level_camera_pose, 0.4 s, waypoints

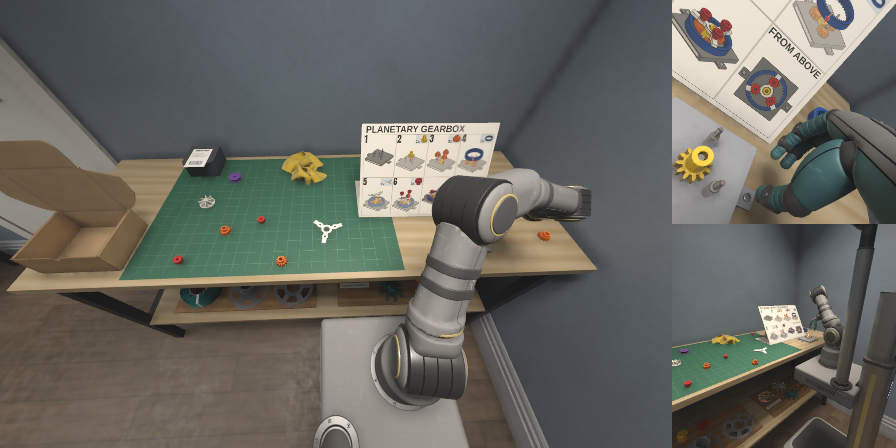R 480 529 420, -3 100 0, 19 1 98, 27, tips 13 20 105, 20 59 105, 6 60 105. Base. Camera 616, 0 79 61, 100 0 0
R620632355497600500519501598027t500500500i500500500m500500500 B500500500

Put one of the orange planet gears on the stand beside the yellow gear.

R656635356499600500566500575027m500499500
